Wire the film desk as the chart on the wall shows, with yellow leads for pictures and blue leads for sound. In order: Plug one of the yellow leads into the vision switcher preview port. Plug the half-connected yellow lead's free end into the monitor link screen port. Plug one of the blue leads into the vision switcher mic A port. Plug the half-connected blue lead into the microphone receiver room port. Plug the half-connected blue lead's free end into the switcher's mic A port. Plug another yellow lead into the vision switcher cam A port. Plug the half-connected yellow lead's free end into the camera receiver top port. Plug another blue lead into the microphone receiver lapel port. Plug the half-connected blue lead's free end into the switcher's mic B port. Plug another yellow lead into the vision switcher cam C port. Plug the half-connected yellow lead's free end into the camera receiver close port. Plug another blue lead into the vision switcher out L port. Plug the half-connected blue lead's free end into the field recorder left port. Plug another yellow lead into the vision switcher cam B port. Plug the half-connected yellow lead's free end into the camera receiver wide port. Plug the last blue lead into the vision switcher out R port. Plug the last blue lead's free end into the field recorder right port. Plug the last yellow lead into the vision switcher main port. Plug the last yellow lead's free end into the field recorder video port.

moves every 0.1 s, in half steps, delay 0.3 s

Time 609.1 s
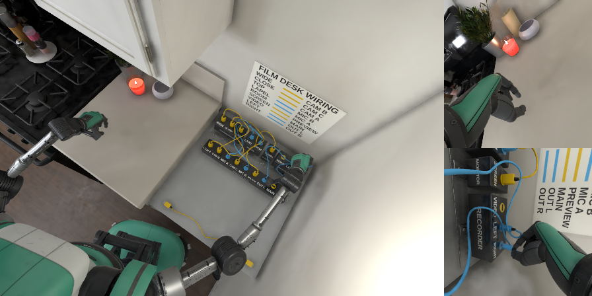C568 R609729322574567499500501600000t515537625i517556627m507544574r490540566l479539559e521705236 L387729359500600500475500403009t515470624i515435625m506457574r490460566l479461560e315717294

R502506502t502518494i503485494m500500497r500500497l501500497
R502510500t502516495i502486495m500500497r500500497
R502516498t502516495i501484494m500500497r500500497l501501498
R502520496t502517494i501482493m500500497r500500497l500500498
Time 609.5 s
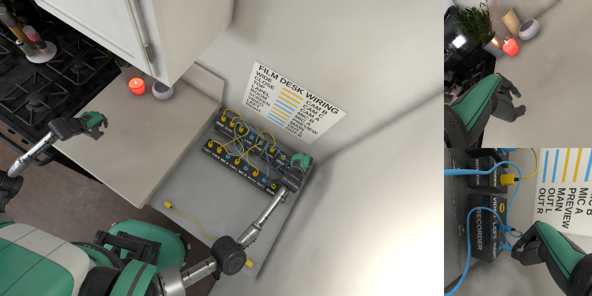C568 R610729322574567499500501600000t515536625i517553626m507544571r490540564l479539558e520705236 L387729359500600500475500403009t515470624i515435625m506457574r490460566l479461560e315717294

R502524496t503518494m500500497l500500498
R502526494m500500497r500501497l500500498
R504530494m500500497l500501498
R507532493
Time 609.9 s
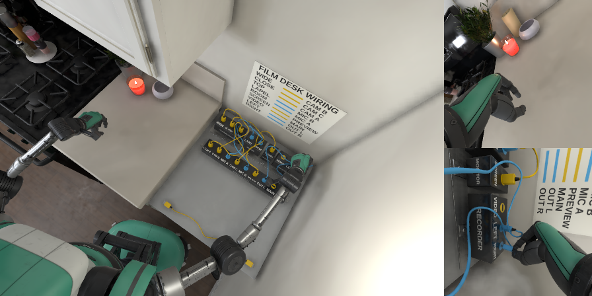C568 R610729322575567500500500600000t513537625i516553626m507544568r490540560l479540555e520705236 L386729359500600500475500403009t515470624i515435625m506457574r490460566l479461560e315717294

R507534493m500501498r500501498l500501499
R506536495
R504538498496502504500
R506538497r499501499l500501499
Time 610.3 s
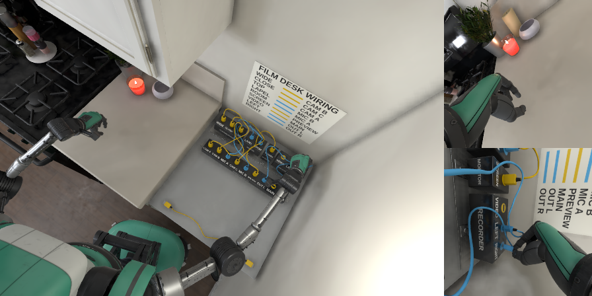C568 R609730321575566501500499600000t512538625i516553626m507544564r490541558l479541552e520706236 L386729359501600500475500403009t515470624i515435625m506457574r490460566l479461560e315717293

hold
R509530493
hold
hold
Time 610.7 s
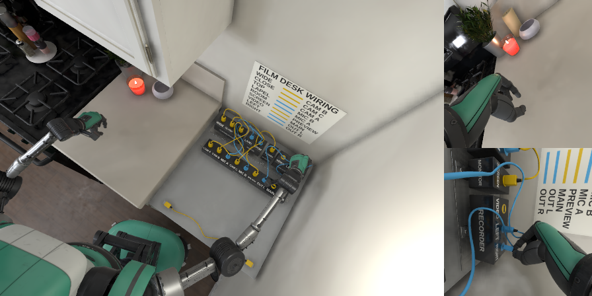C568 R609731322575566501500499600000t512539625i516554626m507545563r490542556l478541551e520706236 L386729359501600500475500403009t515470624i515435625m506457574r490460566l479461560e315717293

R506520495
R504510498
R502502500
R500498500
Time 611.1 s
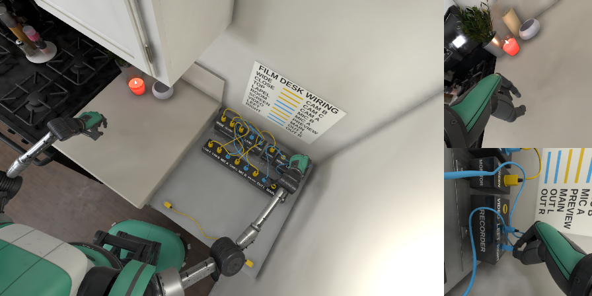C568 R609731322575566501500499600000t512539625i516554626m507545563r490542556l478542551e520706235 L386729359501600500475500403009t515470624i515435625m506457574r490460566l479461560e315717294

hold
R500504498r500501500
Rt503511496i502489496m500499502r500500502l500499501
Rt502499499i500501499m500498507r500498506l501498505
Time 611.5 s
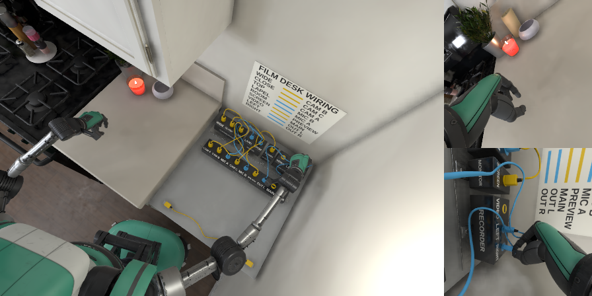C568 R609731322574567499500501600000t513539625i516553626m507545563r490542556l478542551e520706236 L387729359500600500475500403009t515470624i515435625m506457574r490460566l479461560e315717294

Rt502492500i499509499m500500508l501497506
Rt501490500i498510499m500500506r500499507l501498506
Ri499510499
Rt500497500i499508500m500500502r500499503
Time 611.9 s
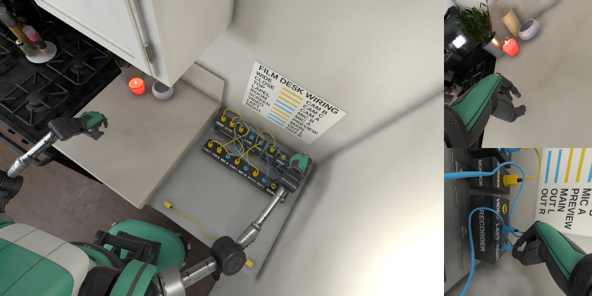C568 R609731322574567499500501600000t514538624i516556626m507543568r490541560l478540554e520706236 L387729359500600500475500403009t515470624i515435625m506457574r490460566l479461560e315717294

Ri499506500m500500502r500500502l500500501
R498498502
R486492503
R474486502m499499501
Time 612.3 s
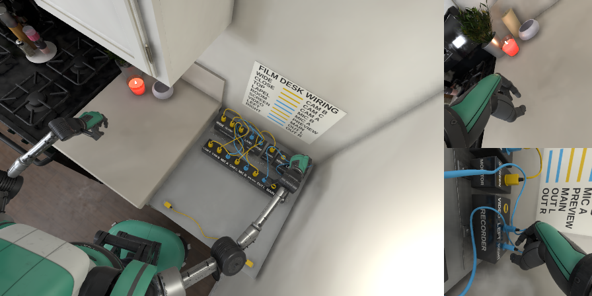C568 R609731321574567499500501600011t515529624i515565625m507544573r490540565l479539559e520706236 L387729359500600500475500403009t515470624i515435625m506457574r490460566l479461560e315717294

R468478499500500500500
R468472499i500500501
R472472500502500500500i500499501
R478476500
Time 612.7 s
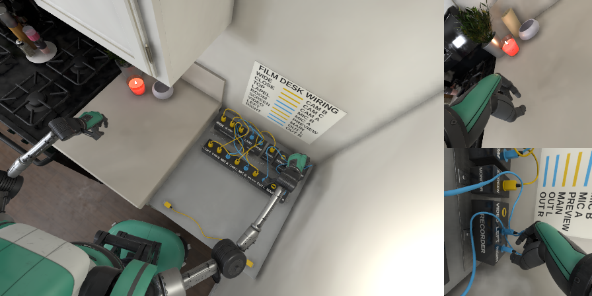C568 R606729322574567499500501600012t515529624i515567625m506544574r490540566l478539559e521707234 L387729359500600500475500403009t515470624i515435625m506457574r490460566l479461560e315717294

R490486499i500497500
R498494500
hold
hold
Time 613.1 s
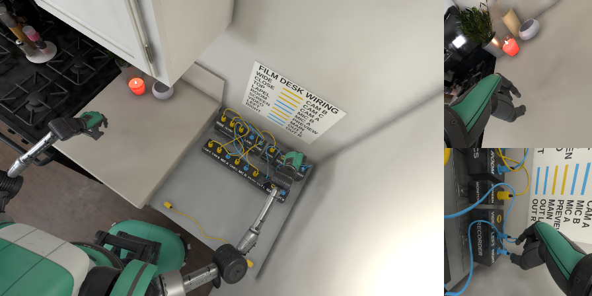C568 R600724322574567500500500600011t515529624i515567626m506543574r490540566l478539559e522708230 L387729359500600500475500403009t515470624i515435625m506457574r490460566l479461560e315717294

hold
L500498498
R500498500e504502496 L500496498e502506504
R500496498e506510497 L500496500e503514508
R500498498500498500500e508520499 Le505522514
R500496502e508526503 Le506524519
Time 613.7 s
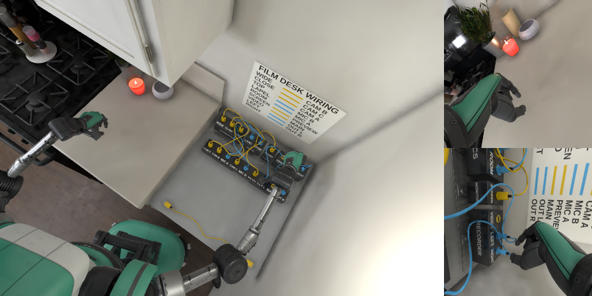C568 R600723322574567500500500600010t515529624i515565626m506543574r490540566l478539559e522708230 L387729359500600500475500403009t515470624i515435625m506457574r490460566l479461560e315717294

Re510530505 Le506530523
Re510532505 Le508530525
Re509532507 Le510532525
R500496498e509530507 L500496500e510528523
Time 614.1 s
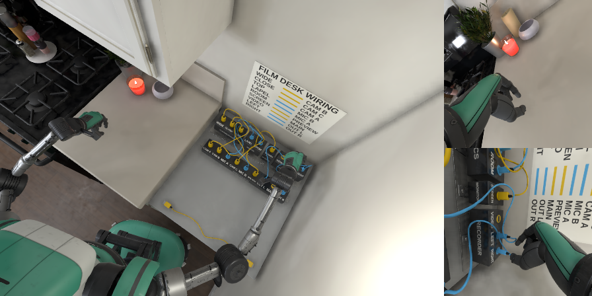C568 R600724322574567500500500600010t515529624i515565626m506543574r490540566l478539559e524711230 L387729359500600500475500403009t515470624i515435625m506457574r490460566l479461560e316721296

R500498498e507526507 Le510526521
R500500500e505522506 L500500500e508522519
Re503516506 Le505516512
hold
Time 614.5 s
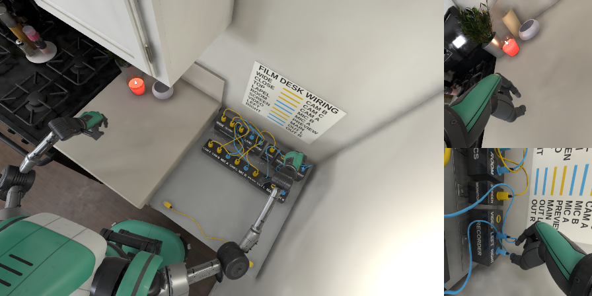C568 R600724322574567500500500600010t515529624i515565626m506543574r490540566l478539559e526718231 L387729359500600500475500403009t515470624i515435625m506457574r490460566l479461560e318728301

hold
hold
hold
hold
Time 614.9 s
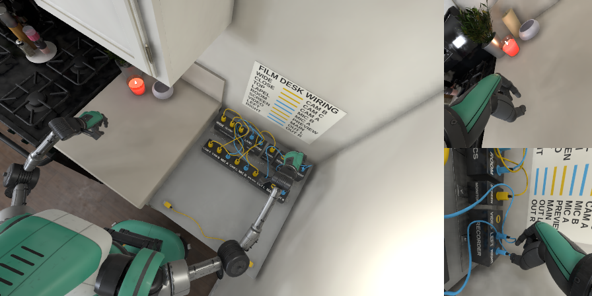C568 R600723322574567500500500600010t515529624i515565626m506543574r490540566l478539559e527721232 L387729359500600500475500403009t515470624i515435625m506457574r490460566l479461560e319731304

hold
R488496499500500502500 L500454500
R476490498499500506500 L500408500e513438531
R468482499497498510500 L502388500e503408532
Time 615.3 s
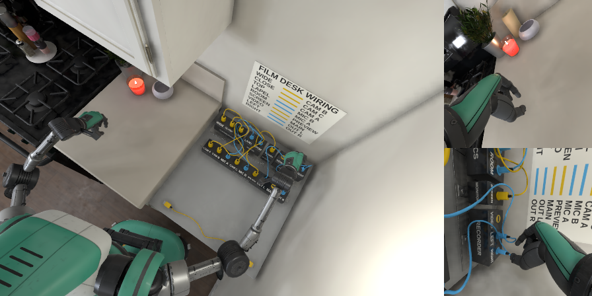C568 R600723322574567500500500600010t515529624i515565626m506543574r490540566l478539559e526721232 L387729359500600500474500403009t515470624i515435625m506457574r490460566l479461560e319731304

R460480499497498514500 L502402500e496408522
R446474499496498518500 L500438500e497442510
R436470499496496520500
R426466502496496520500
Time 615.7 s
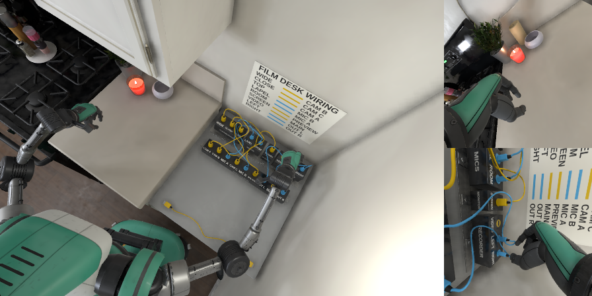C568 R595721322571571500499501600010t515529624i515565626m506543574r490540566l478539559e527721232 L387711359500600500474500403009t515470624i515435625m506457574r490460566l479461560e320720309

R418462501496496520500
R410458500496498520500
R402456500496498520500
R398456499496496520500
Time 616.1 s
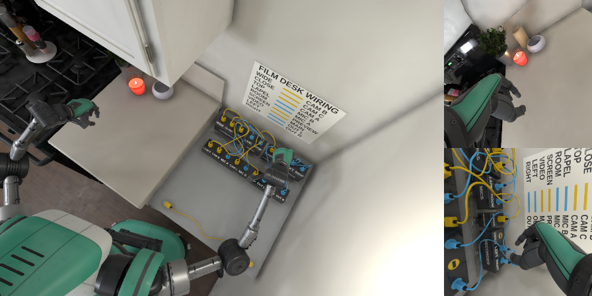C568 R580715322560580500496503600010t515529624i515565626m506543574r490540566l478539559e527720234 L387706359500600500474500403009t515470624i515435625m506457574r490460566l479461560e320712310

R398454501496496520500
R400454502496496522500
R400454502496498522500
R398454501496498520500e489474533
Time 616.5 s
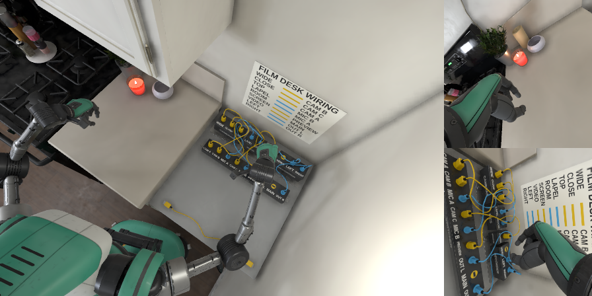C568 R559706322549587499493505600010t515529624i515565626m506543574r490540566l478539559e526718238 L387706359500600500474500403009t515470624i515435625m506457574r490460566l479461560e320712310

R398454501496496520500e496460520
R398454499496496522500e499452510
R400456498496496522500e499450510 L500498498
R400454500498496520500e497448510
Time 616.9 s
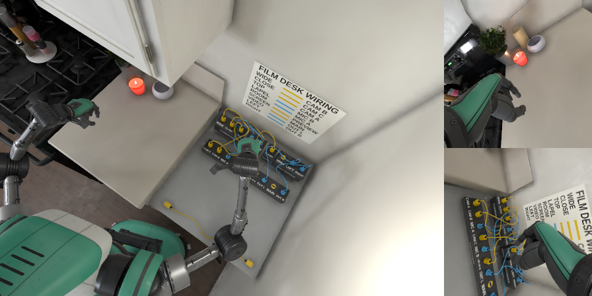C568 R537697322536593498491506599010t515529624i515565626m506543574r490540566l478539559e523714245 L387706359500600500474500403009t515470624i515435625m506457574r490460566l479461560e320712310

R400456502496498520500e493448511
R400454502496498522500e489446513
R398456499496496522500e487446513
R398456499498496522500e487442507
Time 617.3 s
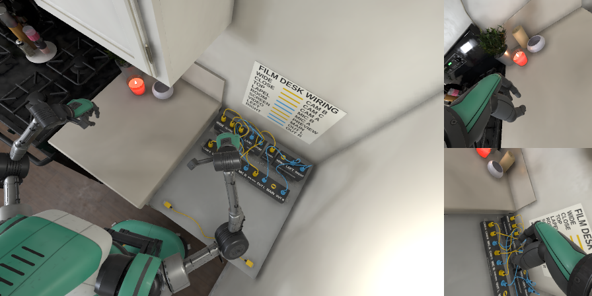C568 R515688321523597496487507599010t515529624i515565626m506543574r490540566l478539559e523703248 L387706359500600500474500403009t515470624i515435625m506457574r490460566l479461560e320713310

R400456502498496522500e485442507
R400456502496496522500e481444508 Le504502502
R400456502496498520500e475448514
R400454500498498520500
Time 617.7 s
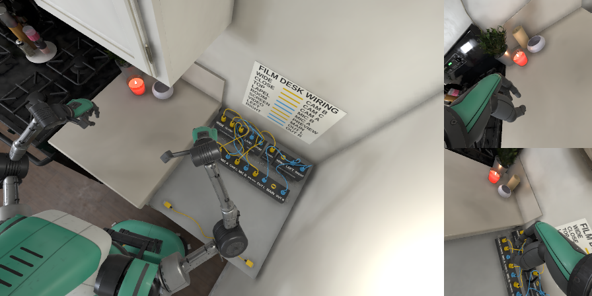C568 R493678321509599494484507598010t515529624i515565626m506543574r490540566l478539559e520691250 L387706359500600500474500403009t515470624i515435625m506457574r490460566l479461560e320712310

R400456500498496520500
R400456500498496522500
R400458502496496520500
R400458502496496520500
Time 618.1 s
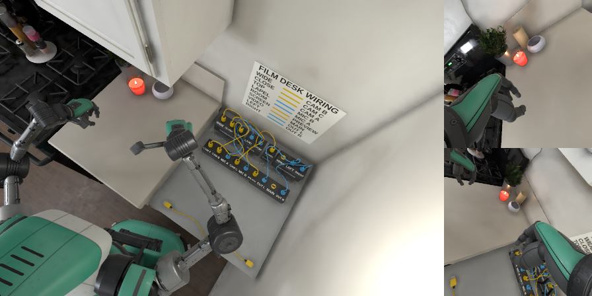C568 R472669321494600492481507598010t515529624i515565626m506543574r490540566l478539559e515681254 L387706359500600500474500403009t515470624i515435625m506457574r490460566l479461560e320713310

R400456500496498520500
R400456500498498520500e452468526
R400456500498496520500e452468520
R400458500496496520500e446474524
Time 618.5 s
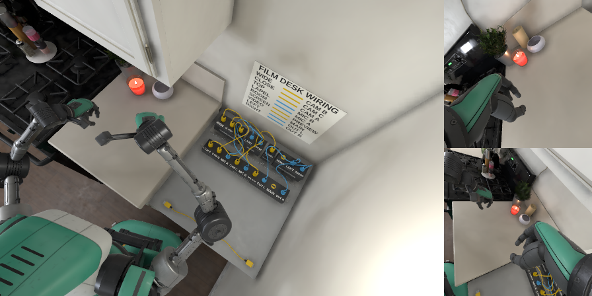C568 R452661321482598489477507597010t515529624i515565626m506543574r490540566l478539559e505675262 L387706359500600500474500403009t515470624i515435625m506457574r490460566l479461560e320713310

R400458500496498520500e442478525
R400458502498498522500e442480523
R400456500498496522500e440476517
R404460500496496520500e441478511
